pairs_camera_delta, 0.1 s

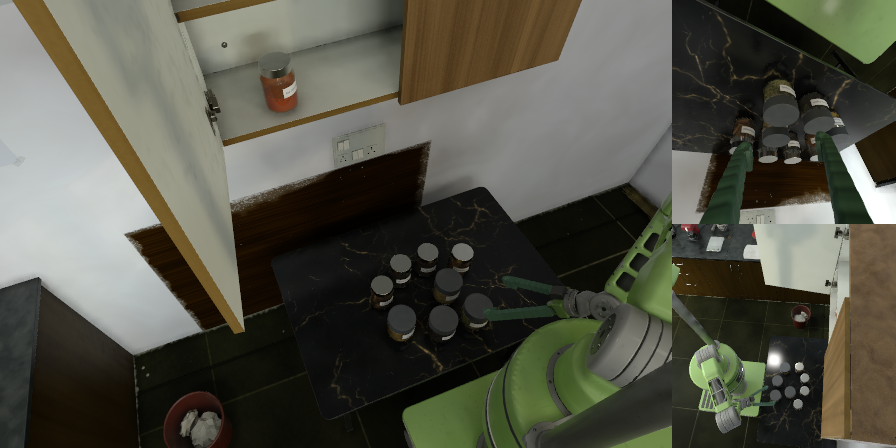R 502 226 1293, -53 9 85, -60 66 -45, 112. Camera 2066, -6 -59 -80

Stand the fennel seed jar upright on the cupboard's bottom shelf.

position x=-2 y=+14 z=+24 rotation rx=-0.4 ry=+0.7 rz=-0.4
